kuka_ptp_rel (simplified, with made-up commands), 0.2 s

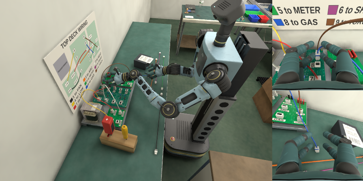R joints -7 -6 -49 122 -63 -80 119, 444 -55 80, 87 -26 -43, -13 -94 31, 26, tips 18 -21 131, 19 21 131, -19 22 131, -19 -22 131. L joints 49 26 -52 87 -3 -55 147, 711 138 121, 94 0 -35, -1 -100 -1, 16, tips 19 16 131, 19 -16 130, -19 -11 130, -19 13 131. Torso joints 664. Base. Camera 371 840 822, 13 -67 -73, -98 -18 0

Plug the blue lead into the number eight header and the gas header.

R: PTP_REL {A1 0.11, A2 0.33, A3 -0.89, A4 -1.34, A5 -1.12, A6 -2.26, A7 0.55}
R: SET_ring({ring_x 0.0, ring_y 1.0, ring_z -0.2})
L: PTP_REL {A1 -0.05, A2 0.05, A3 0.01, A4 0.08, A5 -0.04, A6 0.00, A7 0.04}
L: GRIP(16.9)
